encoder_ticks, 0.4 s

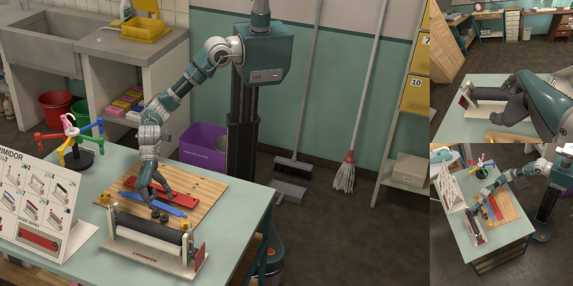R joints 2 47 18 97 45 -59 58, 559 -466 178, 47 43 -77, 64 -77 -4, 38, tips 15 11 124, 15 83 126, 6 43 75, -10 40 66, -22 39 59. Torso joints 816. Base. Camera 1717 -585 1171, -81 20 -55, 23 97 2
2075,2584,2248,3146,2560,1373,2703,38,15,11,124,15,83,126,6,43,75,-10,40,66,-22,39,59,816,0,0,2048

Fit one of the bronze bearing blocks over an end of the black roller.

2011,2475,2239,3334,2292,1252,2956,29,15,17,124,16,75,125,6,43,74,-10,39,66,-22,39,59,816,0,0,2048
